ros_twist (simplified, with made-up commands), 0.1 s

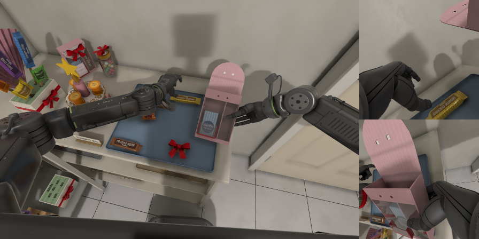R 458 -137 163, -22 91 -34, 61 -15 -78, 42, tips 13 11 105, 17 66 105, 3 66 106, -11 66 102, -23 61 92. L 611 36 128, 44 -35 -83, -82 22 -53, 31, tips 12 -9 105, 13 -69 105, 5 -37 63, -8 -34 56, -18 -33 50. Base. Head 3 56. Camera 125 3 630, 56 3 -83, 6 -100 0

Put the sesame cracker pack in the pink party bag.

right_twist: {linear: {x: 0.000, y: 0.000, z: 0.000}, angular: {x: 0.00, y: 0.00, z: 0.00}}
right_gripper: {position: 0.027}
right_thumb: {thumb_x: 0.000, thumb_y: 0.000, thumb_z: 0.000}
right_index: {index_x: 0.000, index_y: 0.000, index_z: 0.000}
right_middle: {middle_x: 0.000, middle_y: 0.000, middle_z: 0.000}
right_ring: {ring_x: 0.000, ring_y: 0.000, ring_z: 0.000}
right_little: {little_x: 0.000, little_y: 0.000, little_z: 0.000}
left_twist: {linear: {x: 0.057, y: 0.021, z: -0.077}, angular: {x: 0.14, y: 0.62, z: 0.16}}
left_gripper: {position: 0.031}
left_thumb: {thumb_x: 0.000, thumb_y: 0.000, thumb_z: 0.000}
left_index: {index_x: 0.000, index_y: 0.000, index_z: 0.000}
left_middle: {middle_x: 0.000, middle_y: 0.000, middle_z: 0.000}
left_ring: {ring_x: 0.000, ring_y: 0.000, ring_z: 0.000}
left_little: {little_x: 0.000, little_y: 0.000, little_z: 0.000}
cmd_vel: {linear: {x: 0.000, y: 0.000}, angular: {z: 0.00}}
head: {pan: 0.00, tilt: 0.00}
